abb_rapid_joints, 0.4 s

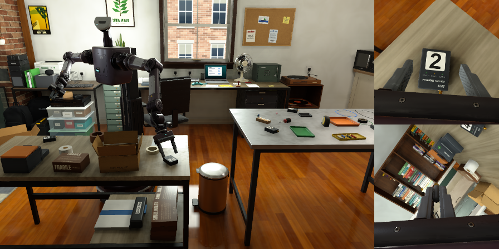R joints 64 84 -101 131 10 -4 -160, 462 -126 252, 66 68 -32, -67 34 -65, 9. L joints 49 93 -104 64 -23 -9 -26, 243 832 55, 10 57 -82, 99 -17 0, 74. Torso joints 747. Base. Camera 1158 1778 710, -70 -63 -34, -67 74 1
T_ROB_R: MoveAbsJ [63.6,83.7,-101.2,131.4,9.5,-3.8,-159.9], vmax, fine, tool0;
T_ROB_R: g_MoveTo 8.5;
T_ROB_L: MoveAbsJ [49.1,92.6,-103.6,63.8,-23.2,-9.0,-25.9], vmax, fine, tool0;
T_ROB_L: g_MoveTo 74.5;
Set_torso [746.7];
Set_base [0.0,0.0,0.0];

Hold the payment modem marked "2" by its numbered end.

T_ROB_R: MoveAbsJ [63.6,83.8,-101.2,131.5,9.4,-3.9,-159.8], vmax, fine, tool0;
T_ROB_R: g_MoveTo 0.0;
T_ROB_L: MoveAbsJ [44.6,84.4,-106.7,51.5,-17.4,-2.4,-23.3], vmax, fine, tool0;
Set_base [0.0,0.1,0.0];
